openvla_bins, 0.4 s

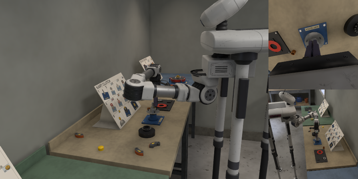R 137 92 1421, 5 96 27, -32 27 -91, 4. Base. Camera 584, -4 -96 -26

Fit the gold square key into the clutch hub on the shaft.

129 140 131 128 128 128 1 128 128 128
